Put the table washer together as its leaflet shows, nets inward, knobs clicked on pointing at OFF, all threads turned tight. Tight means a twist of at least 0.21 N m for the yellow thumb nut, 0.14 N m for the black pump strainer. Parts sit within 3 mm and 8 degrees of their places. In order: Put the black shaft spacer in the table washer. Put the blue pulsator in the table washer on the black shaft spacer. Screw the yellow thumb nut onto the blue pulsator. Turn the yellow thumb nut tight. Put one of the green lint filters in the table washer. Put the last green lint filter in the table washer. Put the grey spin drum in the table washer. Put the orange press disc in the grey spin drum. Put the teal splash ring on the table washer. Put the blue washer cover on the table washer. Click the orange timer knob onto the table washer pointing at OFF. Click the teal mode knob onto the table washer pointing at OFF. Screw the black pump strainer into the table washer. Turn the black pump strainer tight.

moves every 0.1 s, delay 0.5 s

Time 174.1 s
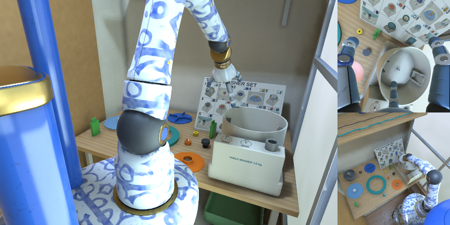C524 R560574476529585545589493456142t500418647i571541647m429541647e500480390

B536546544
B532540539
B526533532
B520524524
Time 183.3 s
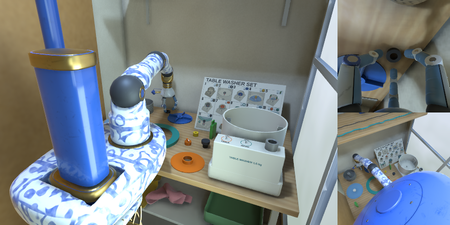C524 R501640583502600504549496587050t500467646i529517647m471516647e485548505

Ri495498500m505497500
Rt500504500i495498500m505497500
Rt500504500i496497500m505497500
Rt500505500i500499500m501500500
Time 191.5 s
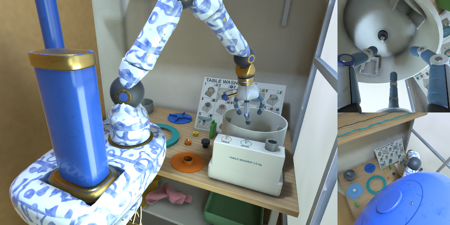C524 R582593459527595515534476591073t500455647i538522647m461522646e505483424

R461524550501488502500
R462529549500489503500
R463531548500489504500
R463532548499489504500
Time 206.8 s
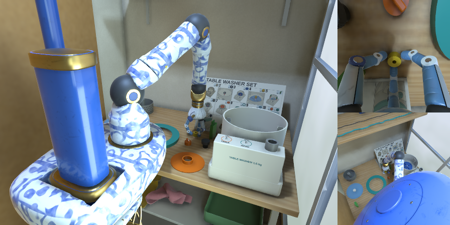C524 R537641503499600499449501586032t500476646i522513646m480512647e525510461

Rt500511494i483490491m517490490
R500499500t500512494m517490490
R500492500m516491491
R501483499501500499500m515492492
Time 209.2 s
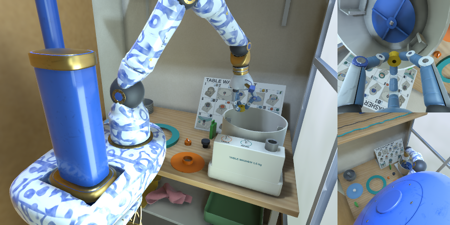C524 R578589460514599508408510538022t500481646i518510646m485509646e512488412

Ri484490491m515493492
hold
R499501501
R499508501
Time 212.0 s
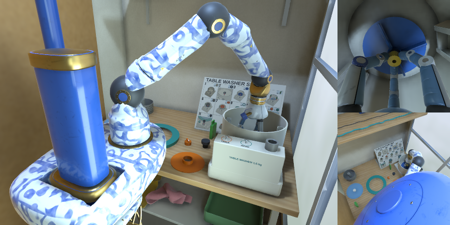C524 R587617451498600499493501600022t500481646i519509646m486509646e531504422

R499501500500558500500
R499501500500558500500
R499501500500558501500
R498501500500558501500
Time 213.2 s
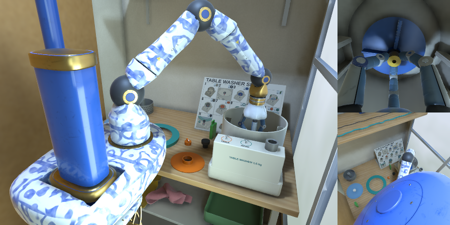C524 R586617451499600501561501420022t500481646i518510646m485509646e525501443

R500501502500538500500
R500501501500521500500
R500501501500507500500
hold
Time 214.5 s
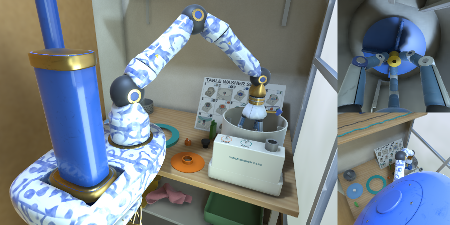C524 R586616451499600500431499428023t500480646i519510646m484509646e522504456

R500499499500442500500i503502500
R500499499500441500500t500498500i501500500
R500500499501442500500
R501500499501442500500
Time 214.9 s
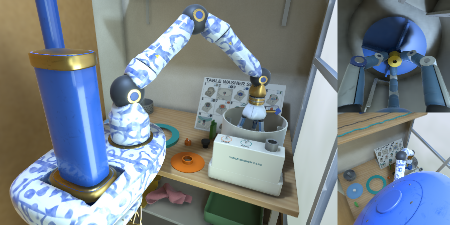C524 R586617451499600500447499415028t500478646i521512647m482510647e522503454

R501499499500442500500i499500500e505498478
R501499499500442499500
R501500499500442500500
R501500500500442500500
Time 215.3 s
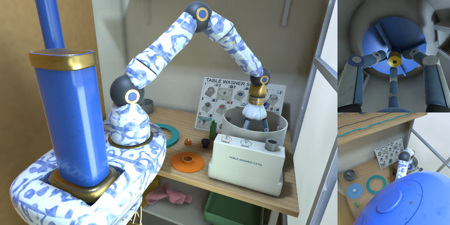C524 R586617451499600499525500403039t500473647i525515647m476513647e524502447

R501500500500442500500
R501500500500442500500
R501500500500442500500
R501500501500442500500
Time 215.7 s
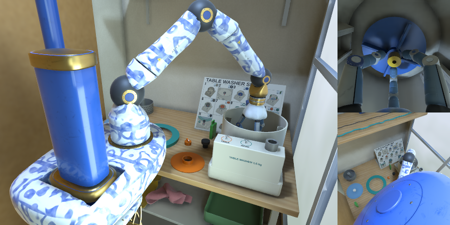C524 R586617450499600500589501455040t500472647i524514647m475514647e526501439

R501500501500442500500
R500500501500442500500
R500500501500442500500
R500499501500442500500
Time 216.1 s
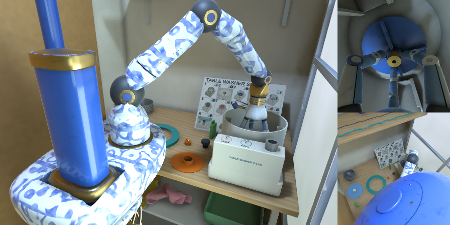C524 R587617450499600499593502537040t500472647i524514647m475514647e528501432

R500499501500442500500e505507480
R500500501500442500500
R500500501500442500500
R499500501500444500500t500503500i497498500m503499500
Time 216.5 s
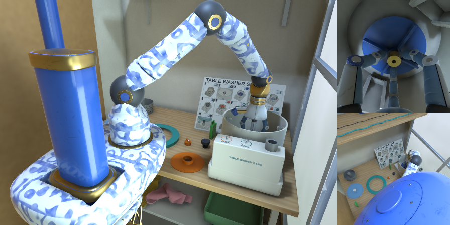C524 R587617451499600499533501594040t500472647i524514647m475514647e530503425

R499500501500452500500t500505500i495497500m505498500
R499500500500462500500t500505500
R500500500500479499500t500505500i495497500m505497500
R500500500500492499500t500505500i495497500m505497500
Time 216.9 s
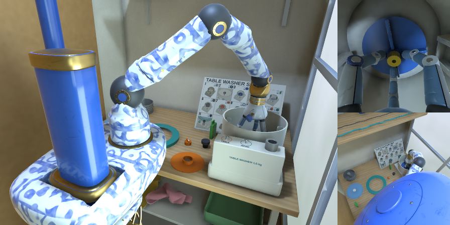C524 R587617451499600499450500587040t500472647i524514647m475514647e532505417

Rt500505500i500499500m505497500
Rt500505500m505497500
Rt500499500m505497500
R500500500500503501500t500503499i495496498m503498499
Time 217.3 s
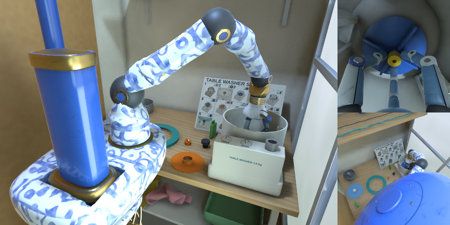C524 R587617451498600499406499534031t500476647i520512647m479512647e533508412

R500500500500514501500t500508496i488493495m508495495
R500500500500529500500t500512495i485491493m511494493
R500500500500543500500m511493493
R500500499500553500500
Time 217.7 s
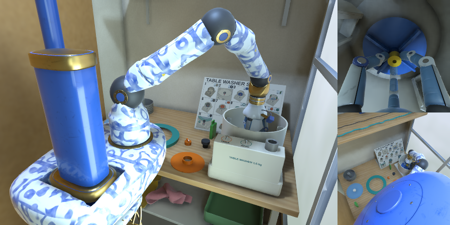C524 R587617451499600499404500527025t500480647i520512647m484509647e533508412

R501500499500557500500t500512495i484493493m512491493e497494513
R500499499500558500500t500513494i483492492m514491492
R500500499500558500500t500514493i482491491m515490491
R500500499500558500500
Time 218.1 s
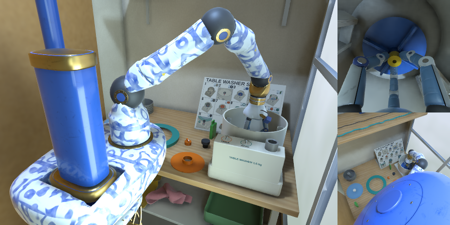C524 R587617451499600499412499547022t500481647i519510647m486509647e533507414

R499499500500559500500
R499500500500559500500
R499500500500558500500
R499499500500558500500
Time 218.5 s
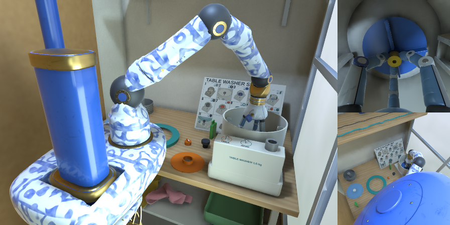C524 R587617451498600499472500596021t500481647i518510647m485509646e531505419

R499500500500558500500
R499500500500558500500
R499499500500558500500e496498513
R499500501500558500500
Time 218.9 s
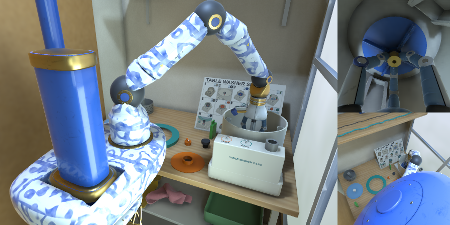C524 R587617450498600499554501584021t500482646i518510647m485509646e529502427

R499500501500558500500
R499500501500558500500
R499500501500558500500
R499500501500558500500
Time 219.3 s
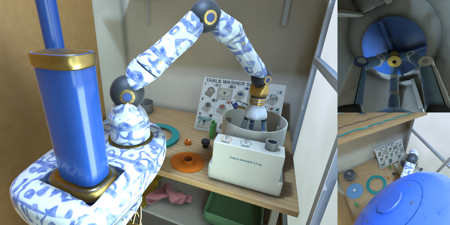C524 R586617450498600500599502515021t500482646i518510647m485509646e527501434

R500500501500558500500
R500500501500558500500
R500500501500558500500
R500500501500557501500
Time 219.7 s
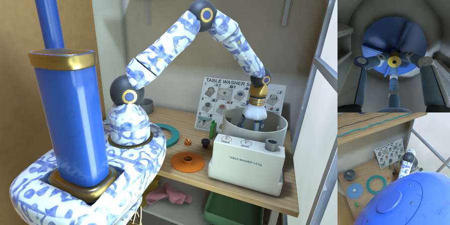C524 R586617450499600500576501435021t500482646i518511647m485509646e526501441

R500500501500549501500
R500500501500538500500t500513494m515489491e498503509
R500500500500521500500
R500500500500507500500
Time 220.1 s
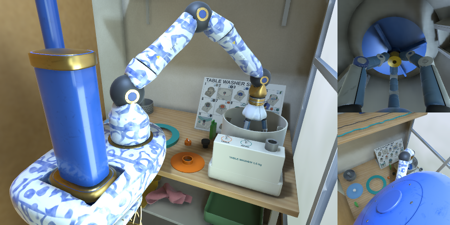C524 R586617451499600500502500400021t500482646i518511647m485509646e524502449

hold
R500500500500500500500
Rt500510496i487493494m511492494
Rt500503499i495498498m504497498
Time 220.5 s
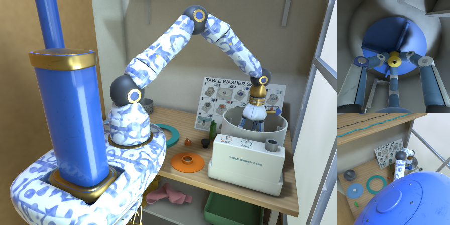C524 R586617451499600500436499423021t500482646i518511647m485509646e522504455

Rt500499500i501500500m499500500
Rt500499500i501501500m499501500
R500500500500498500500t500498500i501501500m499501500
R500500500500486500500t500498500i502501500m498501500
R499500500500471500500t500494500i505502500m494503500
R499500499500457500500t500494500i506503500m493504500
R500500499500448499500t500495500i504502500
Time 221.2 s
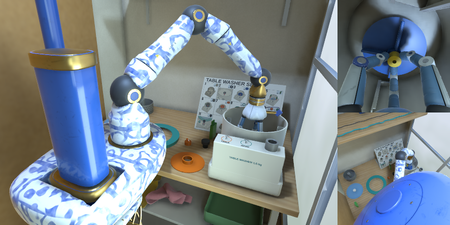C524 R586617451499600500431499428024t500480647i519511647m484509647e522504455

R500499499500443499500i501501500
R500499499500442500500
R501499499500441500500i500497499
R501500499500441500500
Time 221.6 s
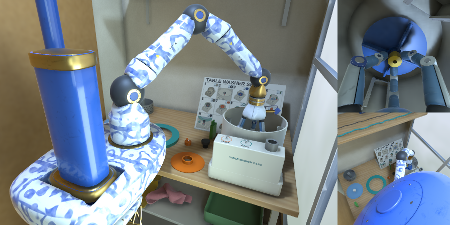C524 R586617451499600500454499411032t500476647i522513647m481511647e523503454

R500500499500442500500
R501499499500443500500e505499479
R501499499500442500500
R501500499500442500500
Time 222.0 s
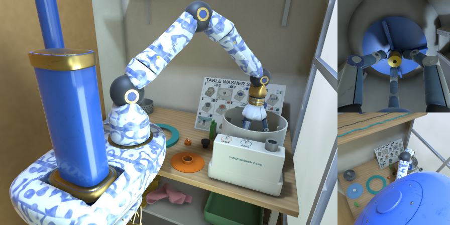C524 R586617451499600500535500406039t500473647i524515647m476514647e524501447

R501500500500442500500
R501500501500442500500
R501500501500442500500
R501500501500442500500
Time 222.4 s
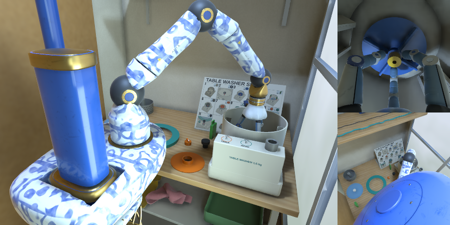C524 R586617450499600499593501464039t500473647i524514646m476514647e526501439

R501500501500442500500
R500500501500442500500
R500500501500442500500
R500499501500442500500e505506480
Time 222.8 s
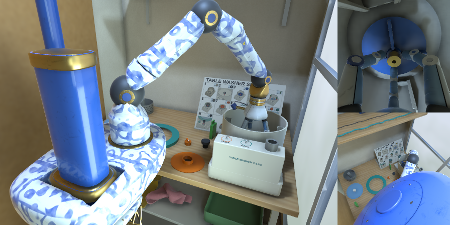C524 R587617450499600499588501547039t500473647i524514646m476514647e528501432

R500499501500442500500
R500500500500442500500
R500500501500443500500
R499500501500444500500t500503500i498499501m503498500
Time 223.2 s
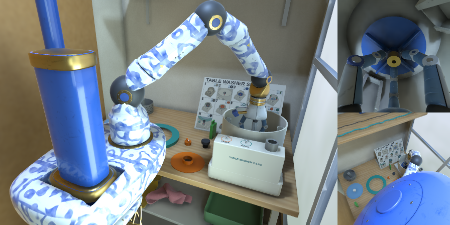C524 R587617451499600499522501597039t500473647i524514646m476514647e530503425

R499500501500452499500t500505500i497498501m504497500
R499500500500462500500t500505500i496498500m504497500
R500500500500478500500t500505500i495497500m505497500
R500500500t500505500i495497500m505498500
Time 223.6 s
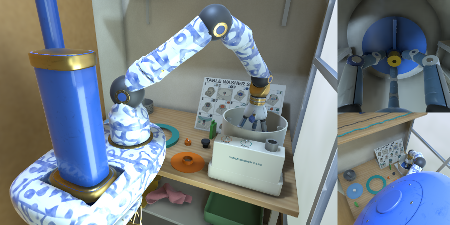C524 R587617451498600499442500581039t500473647i524514646m476514647e532505417

Rt500505500i495497500m505498500
R500500500500500500500t500503500i500500499m505497500
Rt500500499m505497500
R500500500500503500500t500504498i494496497m504498498
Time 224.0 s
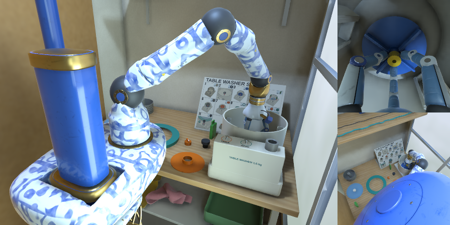C524 R587617451498600499405499530031t500477647i521512647m480511647e533508412

R500500500500515500500t500509496i487492495m508495495
R500500500500529500500t500512495i484491493m511493493
R501500500500543500500t500511496i486492494e498495510
R501500500500553500500i485492494m511493494
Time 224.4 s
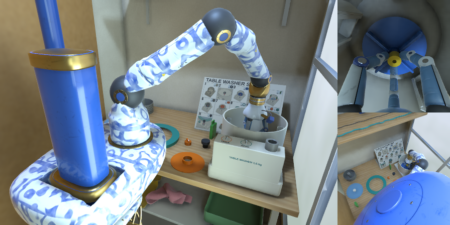C524 R587617451499600499404499527024t500480647i520512647m484509647e533508412

R501500499500557500500t500512495i484492493m513492493
R500500499500558500500t500513494i482491491m514491491
R500500499500558500500t500514494i481490491m515490491
R500500499500558500500
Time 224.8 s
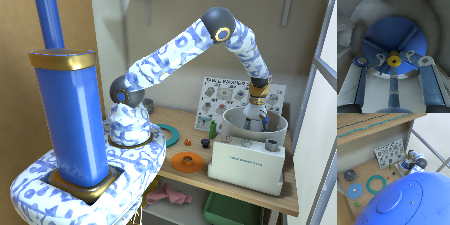C524 R587617451499600499416499554022t500481647i519510647m486509646e533507414

R500500500500558500500
R499500500500558500500
R499500499500559500500e496497513
R499500500501558500500
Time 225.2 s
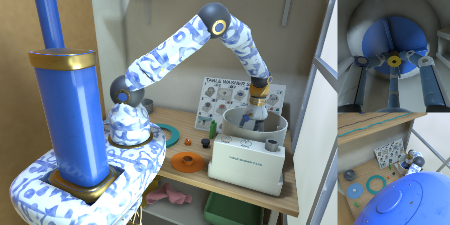C524 R587617451499600499483501598021t500482647i518510647m486509646e531504420

R499500500501558500500
R499500500500558500500
R499500500500559501500
R499500500500558501500
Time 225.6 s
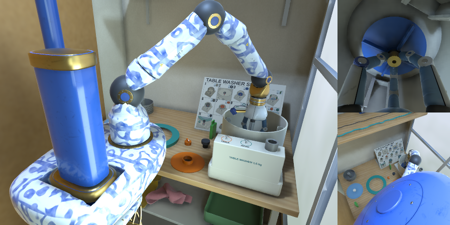C524 R587617450499600499563502578021t500481647i518510647m485509646e529502427

R499500501500558500500
R499500501499558500500
R499500501500558500500
R499500501500558500500
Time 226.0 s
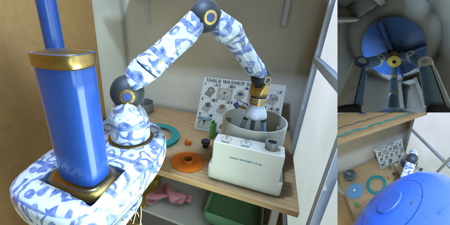C524 R586617450499600500600501504021t500481647i518510647m485509646e528501433

R499500501500558500500
R500501501500558501500e497503516
R500501501500558501500
R500501501500556500500
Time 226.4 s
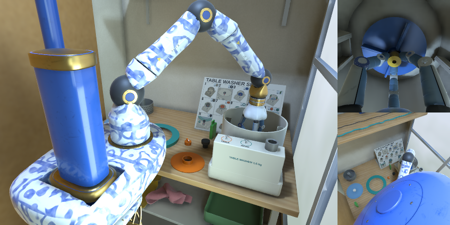C524 R586617450498600500569501428021t500482647i517510647m485509646e526501441

R500501501499549500500
R500501501500538501500
R500500501500522501500
R500500500500508500500
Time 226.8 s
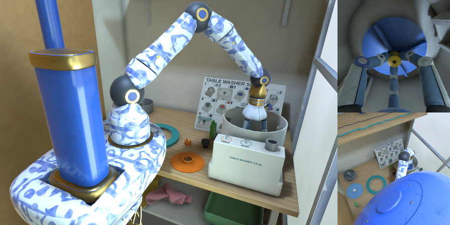C524 R586617451499600500491500400021t500482647i518510647m485509646e524502449

hold
hold
Rt500507497i491494496m508495496
Rt500501500i499500500m501500500
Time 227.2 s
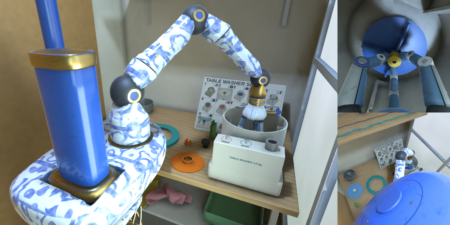C524 R586617451499600500433499426021t500482647i518510647m485509646e522504455

Rt500499500i501500500m499500500
R500501500500497500500t500498500i501501500m499501500
R500501500500486500500t500498500i501501500m498501500
R499500500500472500500t500497500i502501500m498501500
R499500499500457500500t500491500i507503499m492505500
R499500499500447500500t500490499i506503499
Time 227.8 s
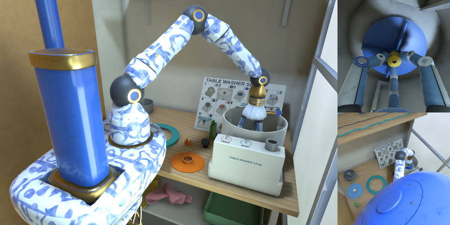C524 R586617451499600500431499428023t500481647i519511648m484510647e522504456

R500500499500443500500t500491499i503502499m494503500
R501500499500442500500t500498500i501500500e505496479
R501500500500441499500t500502500
R501499501500441499500i502496500
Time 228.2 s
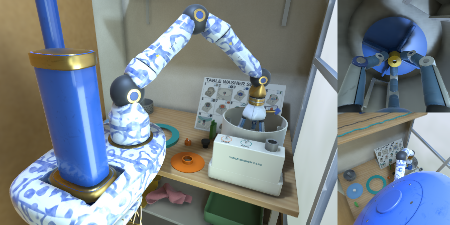C524 R586617451499600500454500411028t500478647i521513648m482510647e523503454

R501499502500441500500i505493501
R502500499500442500500m504502499
R504500498501441500500i501499500
R503500500500441500500m504504500
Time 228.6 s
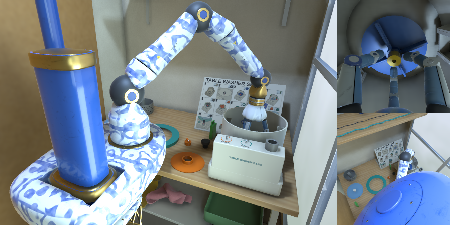C524 R586618450498600499534500406042t500469646i520520646m476514647e524502447

R501499500500442500500m501501500
R500500500500442500500
R501500500500442500500e505503480
R501500501500442500500
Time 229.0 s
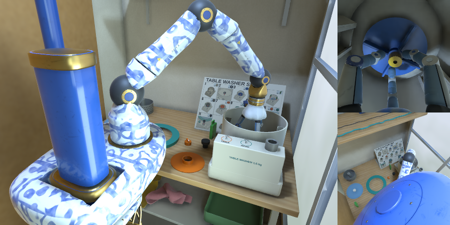C524 R586617450499600499593501464040t500472646i525513647m474512646e526501440

R501500501500442500500
R500500501500442500500
R500500501500442500500
R500500501500442500500
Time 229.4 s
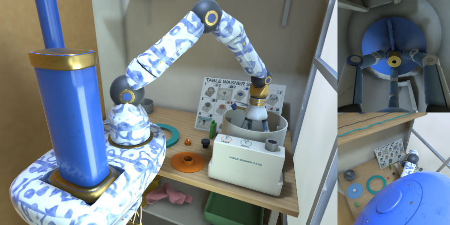C524 R587618450499600499588502547040t500472646i524514647m476514646e528501432

R500500501500442500500
R500500501500442500500
R500499501500442500500e504508480
R499500501500444500500t500502500i498499500m502498500
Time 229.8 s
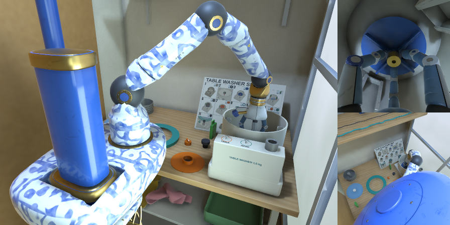C524 R587618451498600499523501597040t500472646i524514647m476514646e530503425

R499500500500452499500t500505500i496498500m504497500
R499500500500462500500i496498500
R500499500500478500500t500504500i496498500m504498500
Rt500504500i496498500m504498500
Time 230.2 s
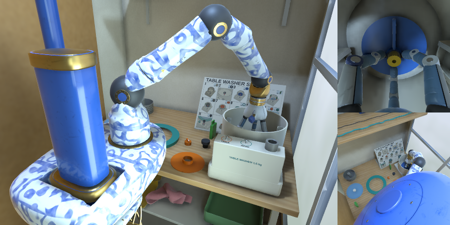C524 R587618451498600499442500581040t500472646i524514646m476514646e532505418

Rt500504500i496498500m504498500
R499500500500500500500t500504500i500500499m504498500
Rt500504500i501500500m504498500
R500500501500503500500t500499500m504498500
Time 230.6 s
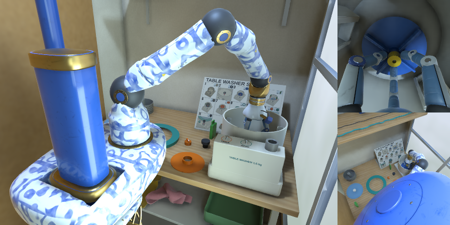C524 R587617451499600499405499530031t500476646i521512647m480512646e533508412

R500500500500515500500t500504498i494496498m505497497
R500501500500528500500t500512494i483491492m514491491
R501501499500542500500t500516492i479489489m517489488
R501500499500553500500t500516492i479489489m518488489
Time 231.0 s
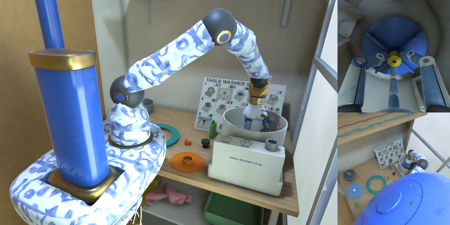C524 R587617451499600499404499527025t500480647i520511647m483510647e533509411

R501499499500557500500t500517491i478488487m520487487
R500499499500558500500t500519490i476487485m522486485
R500500499500558500500t500520490i475486484m523485484e497495513
R500499499500558500500
